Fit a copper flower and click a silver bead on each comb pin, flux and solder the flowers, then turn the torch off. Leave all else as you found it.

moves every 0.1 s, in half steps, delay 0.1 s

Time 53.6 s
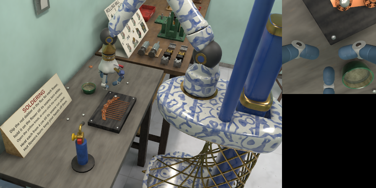C537 R468696521499600499402499481032t500476632i521511632m480512632e523573523

R450506593501526502500
R448508594501524504500e487542544
R448508594501524504500
R450506593503526503500
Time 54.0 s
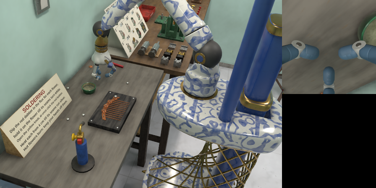C537 R458697541497600499400497500032t500476632i521511632m480512632e520582532

R450506593503526503500
R450506593503526503500
R451506592501524504500
R452506586503522503500
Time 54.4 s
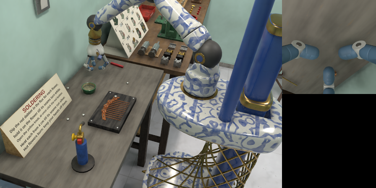C537 R447699561496600500402496519032t500476632i521511632m480512632e515593539

R460506574501520502500
R471506553501514502500
R484502531503508503500
R492500512
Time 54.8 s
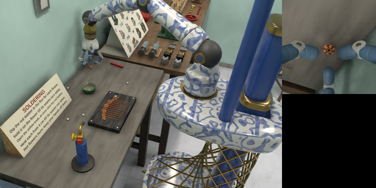C537 R441699573495600501405495529032t500476632i521511632m480512632e511604541

hold
R500500500500500500500
hold
hold
R500512497
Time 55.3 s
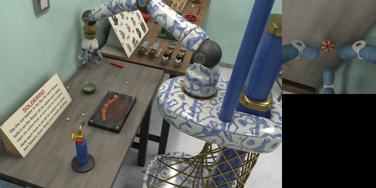C537 R441699574495600501405495530032t500476632i521511632m480512632e511604541

R500526497
R502532499
R502528499
R502524499
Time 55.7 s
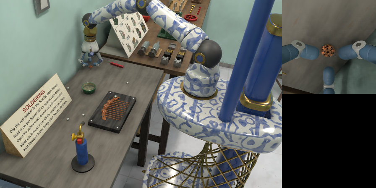C537 R441705574495600501405495530032t500476632i521511632m480512632e510607542

R500520500
hold
hold
Rt500500501
